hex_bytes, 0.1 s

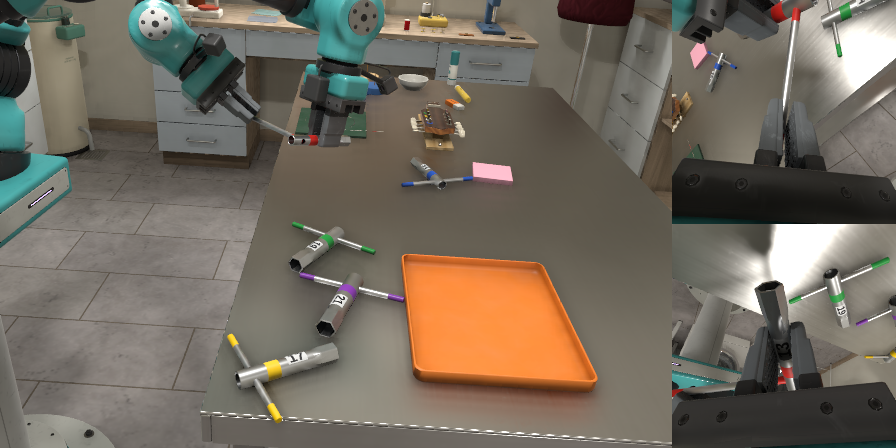R 2 351 951, -15 98 -15, 67 -1 -75, 16. L -122 332 998, 78 59 -18, -59 62 -52, 7. Camera 497, 3 47 88, 100 -6 0

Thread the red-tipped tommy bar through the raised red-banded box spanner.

800800800800800800FF0849802841800800800FFF
